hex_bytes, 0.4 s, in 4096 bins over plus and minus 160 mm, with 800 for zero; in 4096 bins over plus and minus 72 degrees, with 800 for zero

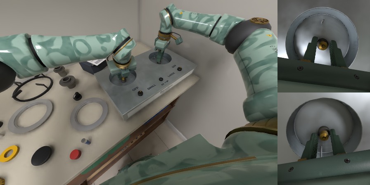R 133 340 520, -1 100 -1, -52 -1 -86, 28. L -83 337 358, -14 93 33, 92 0 40, 28. Base. Camera 405, 0 80 60, 100 0 0

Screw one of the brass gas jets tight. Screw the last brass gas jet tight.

7FB7F97FB805803384BE97F97E97F48BA79F5F2BF7800800800
